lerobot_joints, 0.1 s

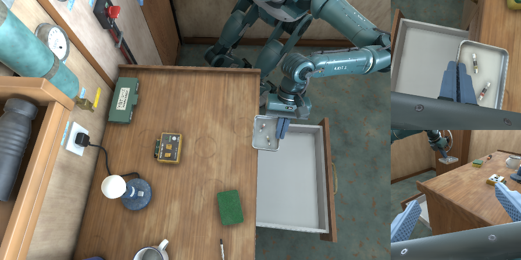R joints 42 22 -3 113 -80 83 -42, 435 -92 1052, 11 98 -14, 96 -7 28, 110. L joints 72 88 -55 112 66 -92 -118, 435 510 943, 41 36 -84, 67 -74 1, 2. Torso joints 255. Camera 729 597 1676, -14 -33 -93, -78 62 -11
{"right_j1.pos": 41.7, "right_j2.pos": 22.3, "right_j3.pos": -2.7, "right_j4.pos": 112.8, "right_j5.pos": -79.9, "right_j6.pos": 83.5, "right_j7.pos": -42.4, "right_grip.pos": 100, "left_j1.pos": 71.9, "left_j2.pos": 87.6, "left_j3.pos": -54.6, "left_j4.pos": 111.9, "left_j5.pos": 66.0, "left_j6.pos": -91.6, "left_j7.pos": -117.7, "left_grip.pos": 2, "t1.pos": 254.6}

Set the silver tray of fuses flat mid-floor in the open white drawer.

{"right_j1.pos": 41.7, "right_j2.pos": 22.3, "right_j3.pos": -2.7, "right_j4.pos": 112.8, "right_j5.pos": -80.0, "right_j6.pos": 83.4, "right_j7.pos": -42.4, "right_grip.pos": 100, "left_j1.pos": 67.3, "left_j2.pos": 96.7, "left_j3.pos": -58.2, "left_j4.pos": 113.3, "left_j5.pos": 67.8, "left_j6.pos": -81.0, "left_j7.pos": -119.2, "left_grip.pos": 0, "t1.pos": 254.6}
